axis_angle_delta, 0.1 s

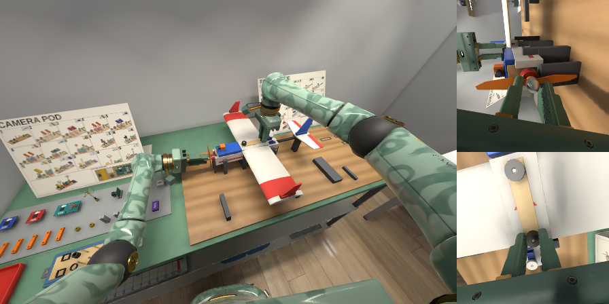R 606 -218 148, 0 1 -100, 99 17 0, 18. L 564 29 100, 17 -96 -21, 20 24 -95, 27. Base. Head -8 46. Camera 150 -11 562, 69 -10 -72, -14 -99 0

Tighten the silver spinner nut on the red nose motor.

right position: 0.0 -0.1 -0.3; rotation: -0.61 0.56 0.56 0.2; gripper: 1.2
left position: 0.0 -0.1 -0.1; rotation: 0.34 0.80 0.49 0.3
base: 0.0 0.0 0.0
